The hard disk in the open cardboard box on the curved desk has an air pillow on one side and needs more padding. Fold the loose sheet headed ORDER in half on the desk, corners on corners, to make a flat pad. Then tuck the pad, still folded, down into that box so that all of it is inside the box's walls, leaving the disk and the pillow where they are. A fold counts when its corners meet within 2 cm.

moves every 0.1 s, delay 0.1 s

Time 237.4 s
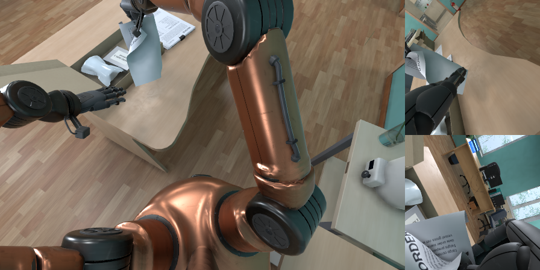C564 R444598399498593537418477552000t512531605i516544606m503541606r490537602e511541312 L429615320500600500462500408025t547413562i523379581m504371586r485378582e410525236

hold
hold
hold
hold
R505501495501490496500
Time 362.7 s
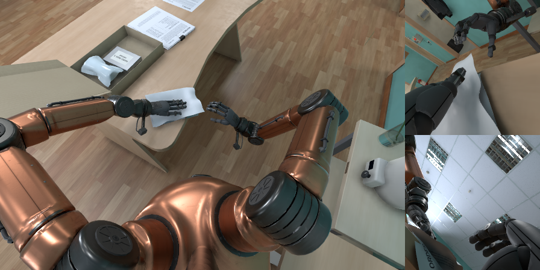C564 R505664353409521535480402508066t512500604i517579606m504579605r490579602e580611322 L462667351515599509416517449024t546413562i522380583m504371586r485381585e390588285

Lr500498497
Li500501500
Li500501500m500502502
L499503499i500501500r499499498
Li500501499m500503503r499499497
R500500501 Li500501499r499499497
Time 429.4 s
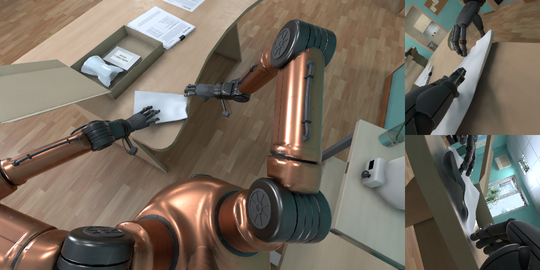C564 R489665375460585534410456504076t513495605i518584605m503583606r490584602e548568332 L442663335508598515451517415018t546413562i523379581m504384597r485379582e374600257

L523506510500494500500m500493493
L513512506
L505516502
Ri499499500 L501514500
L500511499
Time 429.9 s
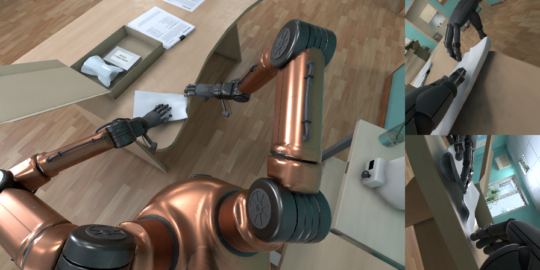C564 R489665374460585534410456504076t513495605i518584605m503583606r490584602e548568332 L454668341507599516458517411025t546413562i523379581m504372586r485379582e379613265

Ri500499500 Lr500500501
hold
Ri501500500 Lm500503504
Li500501502m500504505
hold
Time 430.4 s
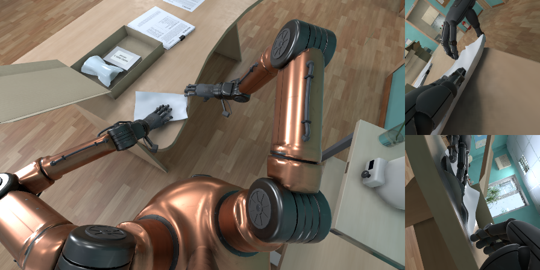C564 R489665375460585534410456504076t513495605i517583605m503583606r490584602e548568332 L454670341508598517458519411026t546413562i523379580m504369582r485378581e379616264

Ri500501500 Li500502502m500505506
Li500501501r501501502
Lm500506507
Li500502502
Lm500507507
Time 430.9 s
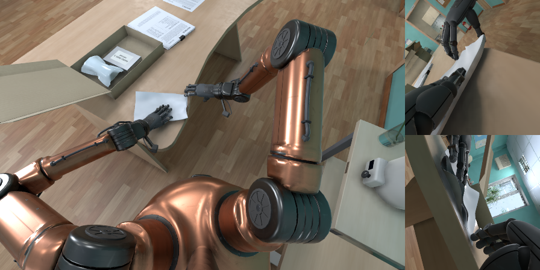C564 R489665375460585534410456504076t513495605i518584605m503583606r490584602e548568332 L454670341508598518458519411026t546413562i523379581m504369583r485378582e379616264

Lm500507508
hold
R500500500 L499504499m500507508r500501500
Lm500508508
hold
Lm500508508r500501500
Lm500508509r500501500
R499500499i500499500 Lm500508509r500501499
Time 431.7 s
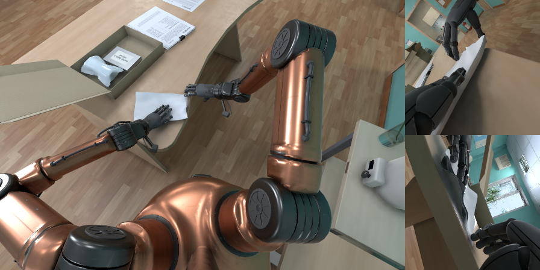C564 R489665375460585534410456504076t513495605i518584605m503583606r490584602e548568332 L454670341508598518458520411025t546413562i523380582m504370584r485379583e379616263

R496500496 Lm500509509r500501499
R494500494 Lr500501498
R493500493 Lr500500496
R493500493 Lm500509509r500498493
R493500493i501500500 L499504499497499501500r500497495
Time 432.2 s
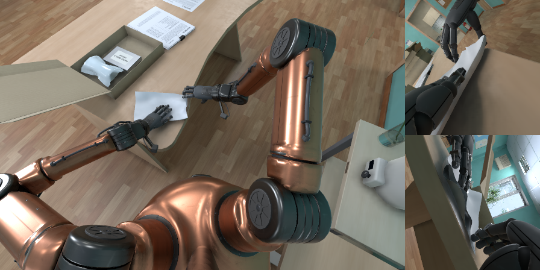C564 R487665372460585535410456504076t513495605i517583605m503583606r490584602e547567332 L454670341508598518458520411025t546413562i522380582m503370584r485380582e379616263

R494500495 Lm501510510r500496498
Li499500500r500501504
hold
Lm500511511
hold
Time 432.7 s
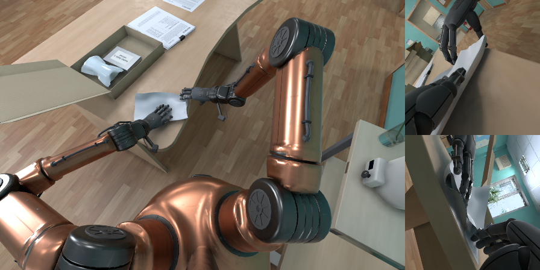C564 R485665370460585534410456504076t513495605i518583605m503583606r490584602e547567332 L454670341508598518459520411025t546413562i522380581m504370584r485378581e379616263

hold
R503500503 Lm500511511
R506499506i501501501 Lr500500501
R509497510 Lm500511512
R511494513 Li501500500m500512512
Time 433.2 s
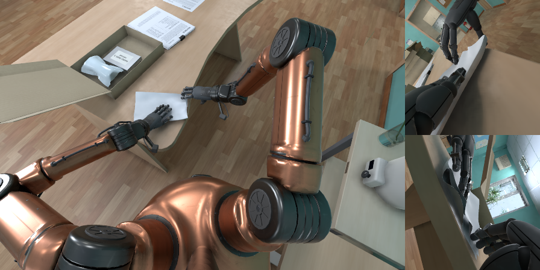C564 R487665372460585534410456504077t513495605i518585605m503583606r490584602e547567332 L454669341508598518459520411025t546413562i522380581m504370584r485378581e379616263

R514492517501499500500i499499500
R515491520502497500500
R515487525505493500500 L499505499
R515483528508489501500
R513483526510487502500 Lm500512511
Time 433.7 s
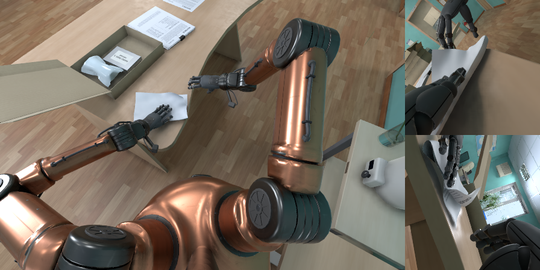C564 R494659383457583536411456494076t513495605i517584606m503583606r490584602e549567331 L454669341508598519459520411025t546413562i523380581m504371585r485378582e379616263

R510484521510487502500
R506486515511489504500 Lm500513512
R502488508512490505500
R499489505513491506500
R497489503513491507500 Lm501513512
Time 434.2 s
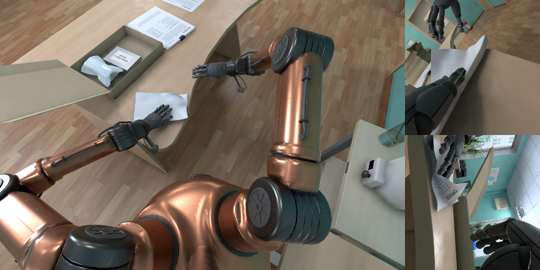C564 R497651392443571541418454465076t513495605i517584606m503583606r490584602e550572333 L454669341508598519459520411025t546413562i523380581m503371585r485378582e379616263

R498490502512491507500
R498489502512491506500
R497489502512491506500
R497490502511492505500 Lm501514513
R498495501507495503500
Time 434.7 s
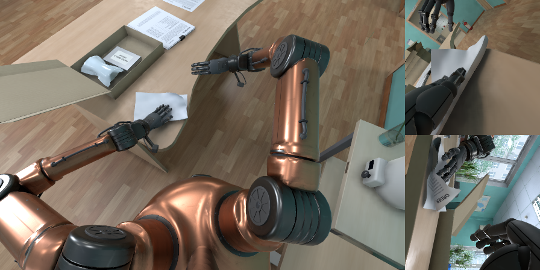C564 R495644393428553544432456442076t513495605i517584606m503583606r490584602e551578334 L454669341508598519459520411025t546413562i523380581m504371585r485378582e379616263

hold
Lm500514513
hold
L499503499
L499495499
L499485499
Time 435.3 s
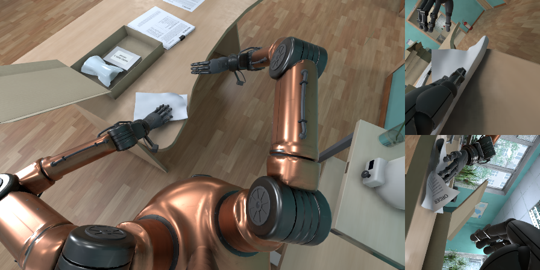C564 R495643393426550544434457438076t513495605i517584606m503583606r490584602e551579334 L454669341508598518459520411024t546413562i523380581m504372586r485378582e379616263

L501475502498502501500
L503468507499505500500m500504503
L508466515499509500500m500494495
L511468523500512500500m500490492
L513469527501514499500m500492493
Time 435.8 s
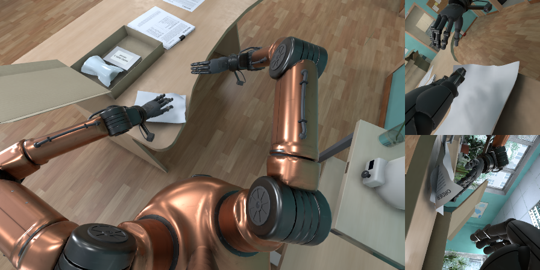C564 R495643393426550544434457438076t513495605i517584606m503583606r490584602e551579334 L456656344509598516452518414019t546413562i523380581m504383596r485378582e379601269

L512470527501514499500m500493493
L511472524501513499500
L510477520501510499500
L506486512501506499500
hold
